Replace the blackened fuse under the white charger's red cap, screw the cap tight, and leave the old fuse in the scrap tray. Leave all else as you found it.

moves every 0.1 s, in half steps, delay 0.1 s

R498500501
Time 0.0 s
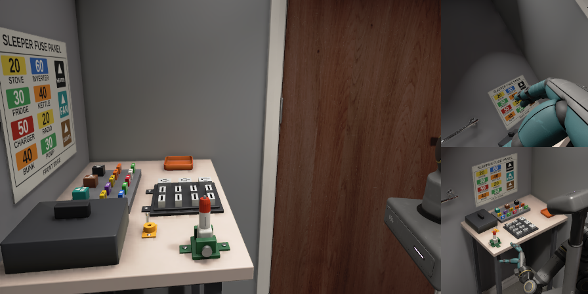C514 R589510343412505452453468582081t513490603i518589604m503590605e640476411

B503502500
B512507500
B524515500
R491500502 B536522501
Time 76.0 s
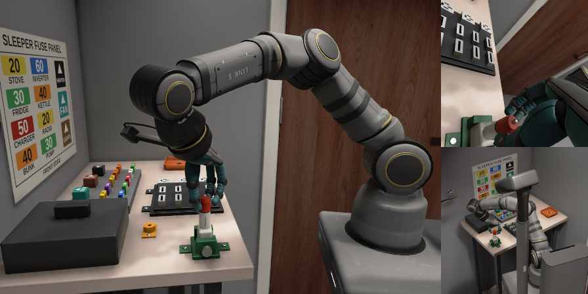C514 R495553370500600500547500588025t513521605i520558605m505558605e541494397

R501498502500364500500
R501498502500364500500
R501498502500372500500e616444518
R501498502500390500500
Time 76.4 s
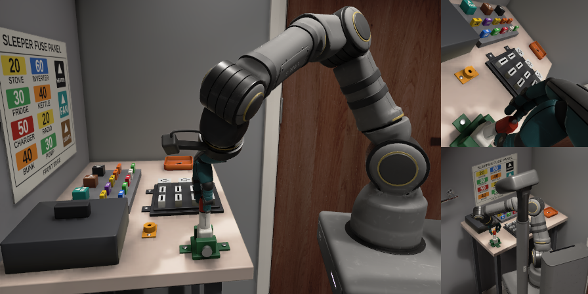C514 R495552370500600500466500594025t513521605i520558605m505558605e555483400

R500502503502406499500e586474516
R498504501502414499500e545496557
R497504502499402498500
R497498502497386500500
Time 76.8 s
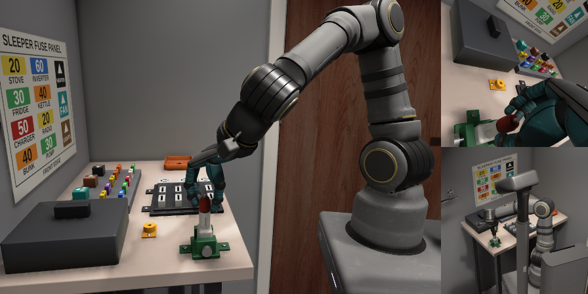C514 R495553370501600501419500559025t513521605i520558605m505558605e571478404

R500494503497372500500e501576672
R500494503498368501500t500502500i500498500m500499500
R498496501498386501500t500505500i500495500m500496500
R498498501498410501500t500505500i500495500
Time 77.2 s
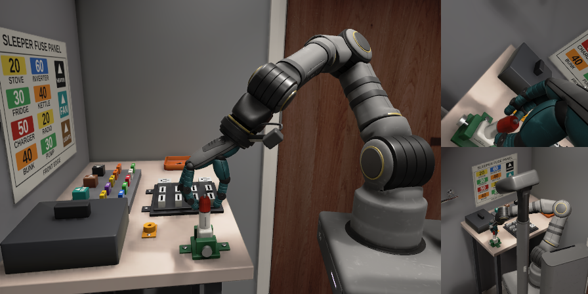C514 R495553370501600501401501486023t513521605i520557605m505558605e571489432

R498500501500444500500t500505500i500495500m500496500
R498500501500470500500t500504500i500495500m500496500
Rt500499500i500494500m500496500
R500500500500504500500t500501499i500498499m501500500
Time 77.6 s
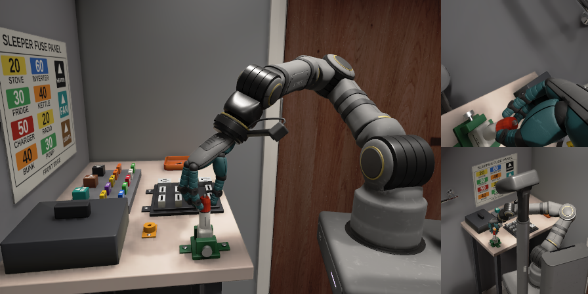C514 R495552370500600500411500454014t513525605i520551606m505553605e568502444

R501502502500524500500t500506498i499498499m500499499
R501502502500550500500t500511497i499497498m500497498e521442454
R501500502500582500500t501513497i499495498m499495498
R498500501500610500500t501511497i499494498
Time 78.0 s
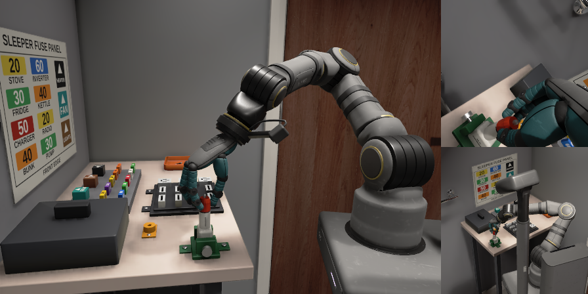C514 R495553370500600500404500471013t513527604i520551605m505553605e569498441

R498500501500628500500t501510497m500495498e509402348
R498502501500634500500
R498502501500620500500
R500498503501602502500e488472374
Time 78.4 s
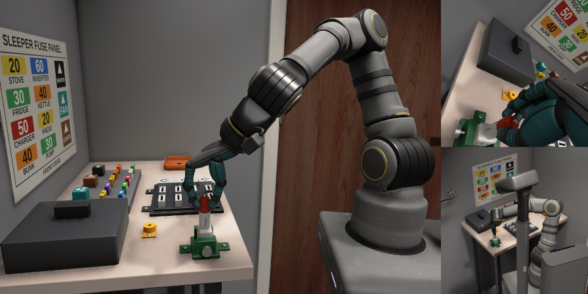C514 R495553370501600500411501545012t513528604i521551605m505553605e571481418

R500496503500586503500
R500498503498590501500
R500500503500608500500
R500502503502624499500
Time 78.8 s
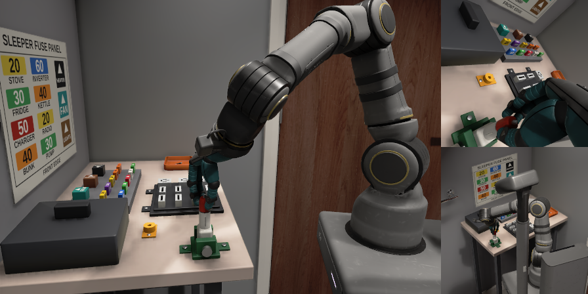C514 R495552370500600499449501586012t514527604i521551605m505553605e566479401

R501502502502634499500
R501502502502636499500
R502500503502636499500
R501500502502634499500
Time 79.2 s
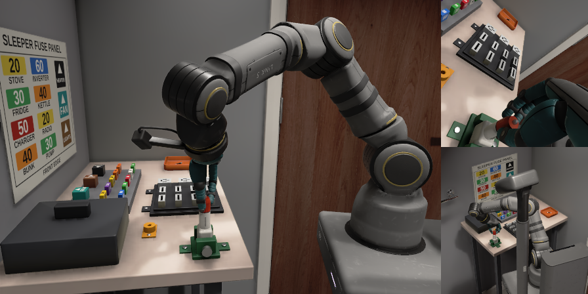C514 R494553370500600500528501596012t514527604i521551605m505553605e547488398

R501500502500634500500e455546503
R503500500500636500500
R503500500500636500500
R503502500500636500500e486524565
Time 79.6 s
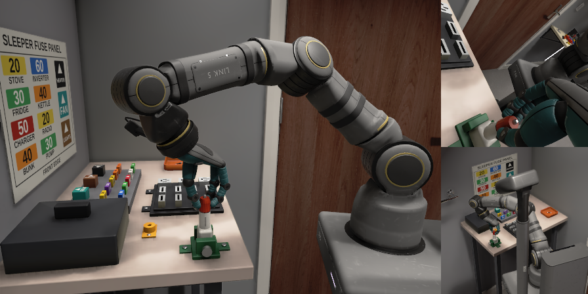C514 R494553370500600500590500544012t514527604i521551605m505552604e538497397

R503500500500636500500e492532603
R501500502498636501500
R501500502498636501500
R502500499498636501500e550518625
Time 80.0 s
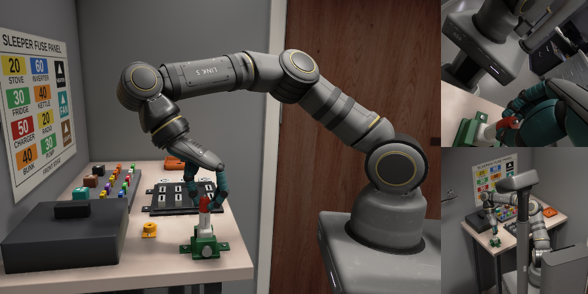C514 R495553370500600501593500464012t514527604i521550605m505552604e537501411

R500500500498636501500e567510617
R500500500498638501500e581508609
R500500500498638501500e592506596
R500500500500636503500e595506581
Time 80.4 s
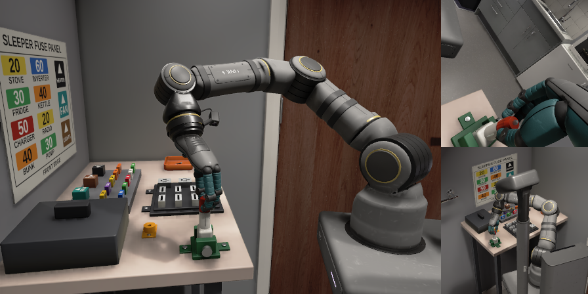C514 R495553370501600501536501407012t513526604i520550605m505552604e547503431

R500498500500636503500e598486554
R500498500500624503500t500505499i499498500m500498500
R500498500498602501500t500499500i500499500m500499500
R500500500498568501500i500501500m500501500
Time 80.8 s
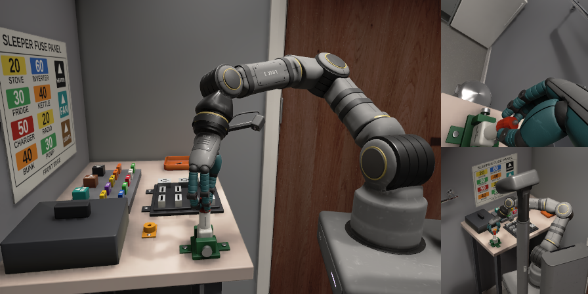C514 R495553370500600501458501409013t513526604i521551606m505553605e564501442

R498500501498536501500t500498500i500501499m500501499
R498500501t500498500i500502500m500502500
Rt500497500i500503500m500503500
Ri500504500m500503500
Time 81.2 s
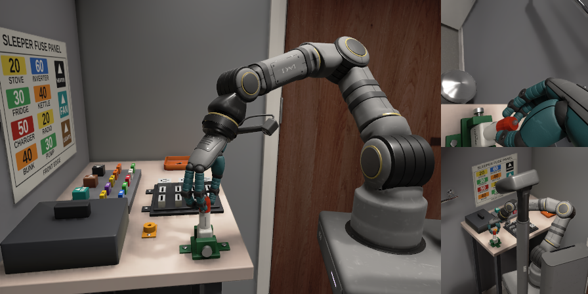C514 R495553370500600500439500421017t513524604i521553605m505554605e572493437

Rt500498500i500505500
hold
Rt500499500i499502500m500501500
hold
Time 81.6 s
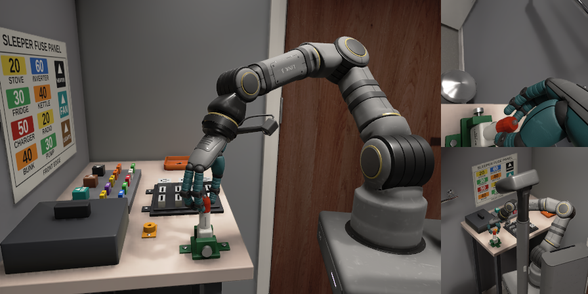C514 R495553370500600500439500421023t513522604i521558605m505557605e572493437

R498498501m500501501
hold
hold
hold
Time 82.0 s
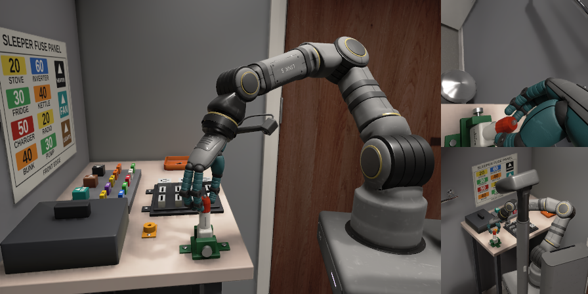C514 R495553370500600500439500421024t513521604i520558605m505558605e572493437

R498500501500476500500
R498500501500450500500
R498500501500414500500e416596548
R500500500502388499500e388622534
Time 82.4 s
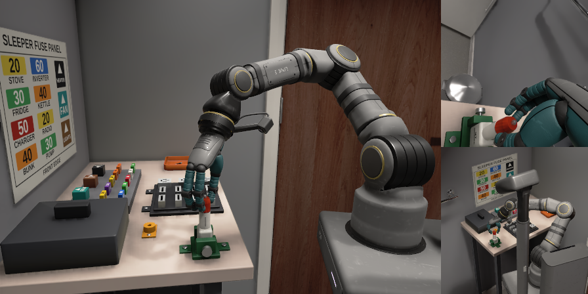C514 R495553370500600500454500411024t513521604i520558605m505558606e568496440

R498502501502370499500
R498502501500364497500
R500500500499364498500
R502500499500364500500
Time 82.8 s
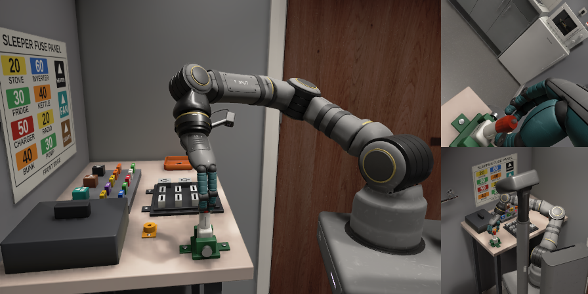C514 R494553370500600500529500404024t513521604i520558605m505558606e548515442

R500500500500364500500
R500498500503364500500
R502500499503370500500e460454393
R502500499503378500500e499392378
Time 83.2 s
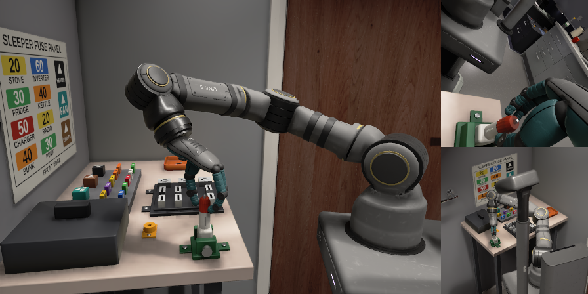C514 R494553370500600500590500457024t513521604i520558605m505558606e533521426

R501496502500384500500e531360365
R500490503498386501500e545380367
R498490504498382501500e542420399
R499494506498376501500e534450442
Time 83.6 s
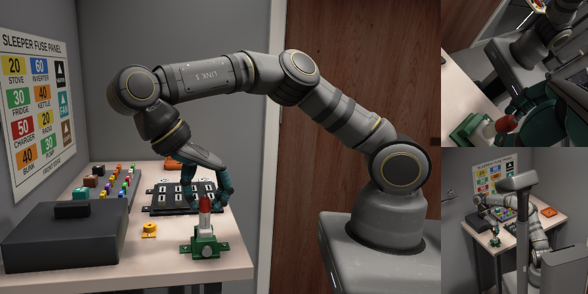C514 R495553370500600500596500528024t513521604i520558605m505558606e535502404

R499498506500368500500
R500500503500364500500
R501500502501364502500
R501500502500364500500
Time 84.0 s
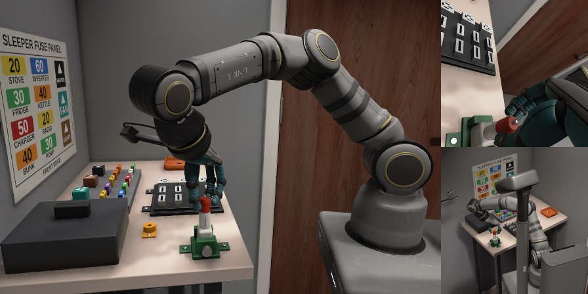C514 R495553370500600500547500588024t513521604i520558605m505558606e541494397

R500498503500364500500
R498498501500364500500
R501498502500372500500e615444517
R501498502500388500500
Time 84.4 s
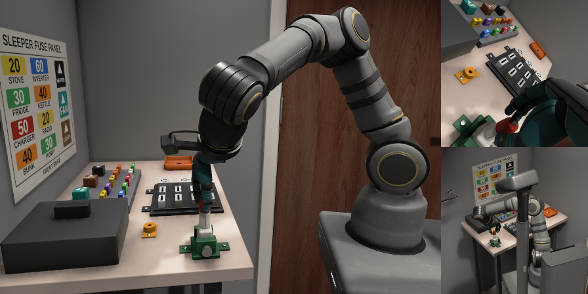C514 R494553370500600500466500594024t513521604i520558605m505558606e555484400

R501502502502406499500e590472513
R498504501502414499500e548494554
R498502501499404498500
R498496504497386500500
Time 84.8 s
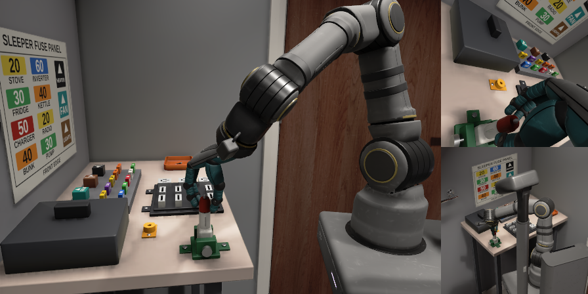C514 R495553370501600501419500559024t513521604i520558605m505558606e571478404

R498492504496372501500
R500494503498368501500t500502500i500498500m500497500e495596658
R498498501500386503500t500505500i500495500m500494500
R498500501500410503500
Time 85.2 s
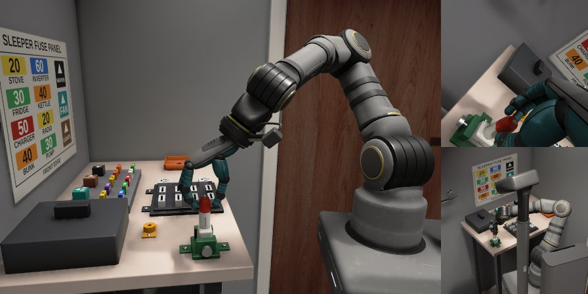C514 R495553370501600500401501486022t513522604i520557605m505557606e571489432

R498500501500444500500t500504500i500495500m500494500
R498500501500470500500t500504500i500495500m500494500
Rt500499500i500495500m500499499
R500500500500504500500t500504499i500499499m500498498
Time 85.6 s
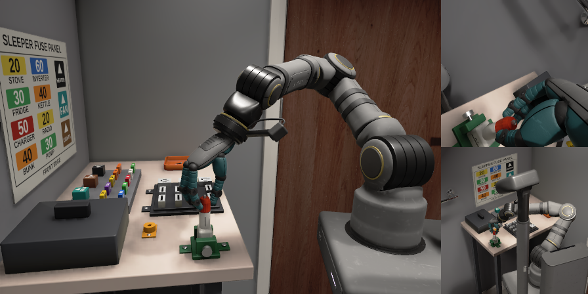C514 R495553370499600500411500454014t513525605i520552606m506551606e568501444

R501500502499524498500t500508498i499498499m500496498
R501500502499548498500t501513496i499496498m500494498
R500500500502582499500t501511497
R498500501502610499500e516398378
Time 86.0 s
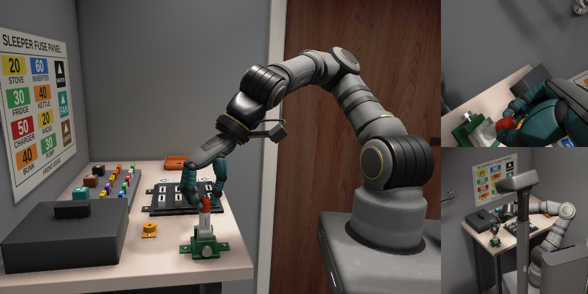C514 R495553370500600500404500470012t513527604i520552605m506551606e569498441

R500502500502630499500
R498502501500634500500
R498502501501620502500e505444332
R498498501500600503500e492474372
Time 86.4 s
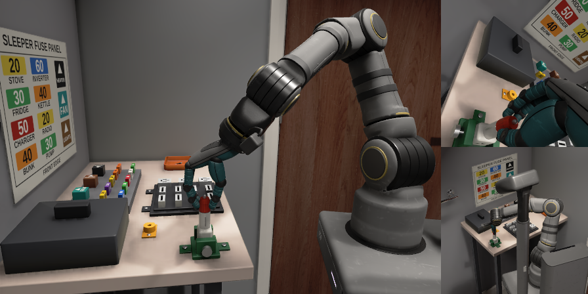C514 R495553370502600500410501545012t513526604i520551605m506551605e571481418

R498496501500586503500
R498498501498592501500
R498500501500608500500
R498502501502626499500
